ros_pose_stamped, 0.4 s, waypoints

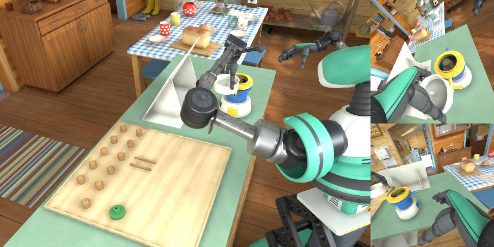R 637 -200 201, -28 71 -65, 92 39 4, 96, tips 15 -12 123, 21 106 124, 4 106 125, -13 107 122, -28 104 102. L 560 175 226, -5 0 -100, -97 22 5, 96, tips 15 14 122, 21 -102 125, 4 -102 125, -12 -100 122, -27 -94 107. Base. Camera -385 715 858, 73 -27 -63, -35 -94 0
right_pose: {position: {x: 0.6365, y: -0.2001, z: 0.2012}, orientation: {x: -0.495, y: -0.762, z: -0.244, w: 0.339}}
right_gripper: {position: 0.0960}
right_thumb: {thumb_x: 0.0150, thumb_y: -0.0120, thumb_z: 0.1231}
right_index: {index_x: 0.0211, index_y: 0.1057, index_z: 0.1242}
right_middle: {middle_x: 0.0040, middle_y: 0.1062, middle_z: 0.1253}
right_ring: {ring_x: -0.0125, ring_y: 0.1067, ring_z: 0.1216}
right_little: {little_x: -0.0281, little_y: 0.1044, little_z: 0.1022}
left_pose: {position: {x: 0.5598, y: 0.1749, z: 0.2264}, orientation: {x: 0.623, y: -0.782, z: -0.016, w: 0.017}}
left_gripper: {position: 0.0960}
left_thumb: {thumb_x: 0.0147, thumb_y: 0.0139, thumb_z: 0.1224}
left_index: {index_x: 0.0211, index_y: -0.1018, index_z: 0.1253}
left_middle: {middle_x: 0.0041, middle_y: -0.1016, middle_z: 0.1254}
left_ring: {ring_x: -0.0123, ring_y: -0.0998, ring_z: 0.1220}
left_little: {little_x: -0.0269, little_y: -0.0942, little_z: 0.1072}
base: {forward: 0.0000, left: 0.0000, turn_left: 0.000}

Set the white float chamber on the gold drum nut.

right_pose: {position: {x: 0.6363, y: -0.2001, z: 0.2014}, orientation: {x: -0.495, y: -0.762, z: -0.244, w: 0.339}}
right_thumb: {thumb_x: 0.0149, thumb_y: -0.0119, thumb_z: 0.1231}
left_pose: {position: {x: 0.6161, y: 0.0977, z: 0.2342}, orientation: {x: 0.618, y: -0.786, z: -0.015, w: 0.017}}
left_gripper: {position: 0.0861}
left_thumb: {thumb_x: 0.0135, thumb_y: -0.0113, thumb_z: 0.1275}
left_index: {index_x: 0.0202, index_y: -0.0885, index_z: 0.1280}
left_middle: {middle_x: 0.0041, middle_y: -0.0944, middle_z: 0.1253}
left_ring: {ring_x: -0.0123, ring_y: -0.0955, ring_z: 0.1224}
left_little: {little_x: -0.0275, little_y: -0.0965, little_z: 0.1065}
base: {forward: -0.0001, left: 0.0002, turn_left: 0.000}
